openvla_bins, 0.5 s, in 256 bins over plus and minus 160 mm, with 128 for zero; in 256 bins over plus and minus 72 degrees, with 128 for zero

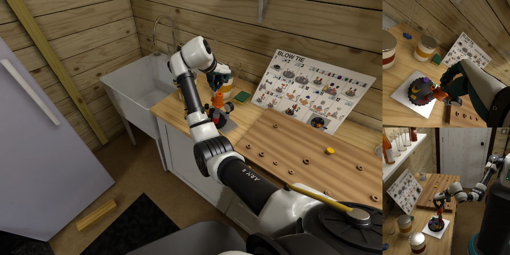R 101 -172 701, 8 61 79, 74 -57 36, 3, tips 15 36 124, 24 53 125, 6 57 125, -10 43 56, -22 42 51. Base. Head -21 48. Camera 1548, 0 -67 -75

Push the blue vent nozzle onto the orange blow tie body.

129 134 138 129 125 123 0 128 128 128 128 128 128 128 128 128 128 128 128 128 128 128 128 128 128 128 128
